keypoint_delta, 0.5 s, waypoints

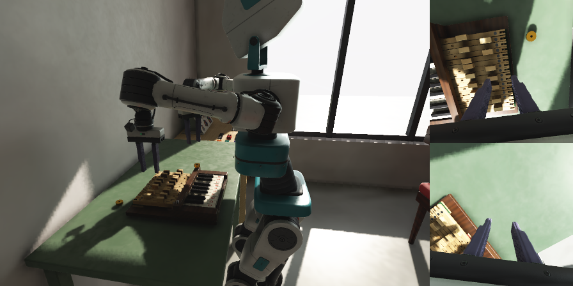R -107 374 1072, 0 100 0, 79 0 62, 44. L -259 407 830, 1 100 0, -99 1 17, 44. Base. Camera 525, 0 34 94, 100 1 0

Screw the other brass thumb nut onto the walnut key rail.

R512503435518500483483501514 L405530439499499498499499498 B500500500
